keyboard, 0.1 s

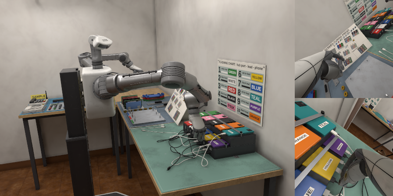R 257 567 1269, -4 96 29, 20 29 -94, 0, tips 18 43 122, 19 57 124, 7 49 68, -11 47 61. L -89 350 1951, 0 100 0, -100 0 -1, 0, tips 27 -86 102, 31 -119 131, 6 -43 70, -10 -41 63. Base. Camera 633, -1 24 97, 100 5 0

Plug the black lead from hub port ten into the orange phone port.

-
